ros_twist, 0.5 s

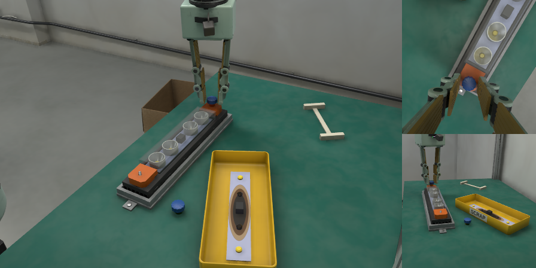R 526 -490 92, 0 0 -100, -34 94 0, 35. Camera -242 -914 578, 70 42 -57, 49 -87 -4

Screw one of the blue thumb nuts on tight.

twist: {linear: {x: 0.000, y: 0.000, z: 0.000}, angular: {x: 0.00, y: 0.00, z: 1.54}}
gripper: {position: 0.035}
